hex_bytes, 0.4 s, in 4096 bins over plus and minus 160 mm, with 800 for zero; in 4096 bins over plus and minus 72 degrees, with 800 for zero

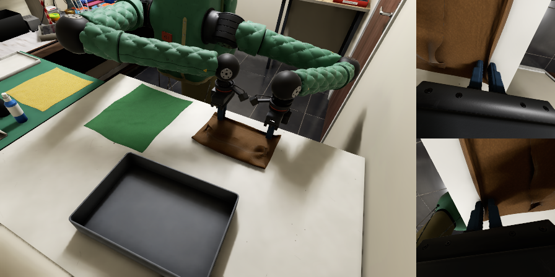R 76 591 696, 0 100 0, -47 0 -88, 12. L 251 591 601, 0 100 -1, 47 1 88, 12. Base. Camera 1404, 3 72 69, 100 -4 0

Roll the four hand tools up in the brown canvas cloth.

7FC83F8017FD8027FEF2F8027C28017FA7FB801F03800800800
